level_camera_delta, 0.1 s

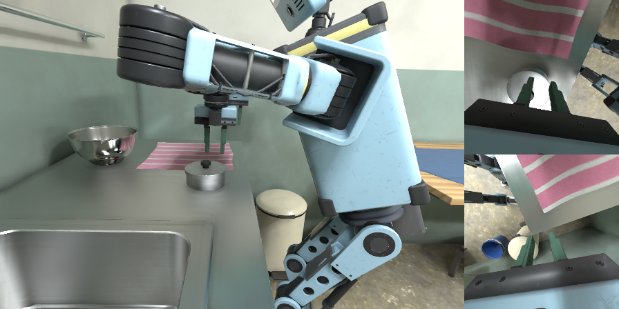R 15 205 1064, -2 100 -6, -99 -2 12, 30. L -44 209 676, -2 100 2, 100 2 1, 31. Base. Camera 1205, 1 32 95, 100 -3 0

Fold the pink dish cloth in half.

R484519459504492499500 L520515542499499499500
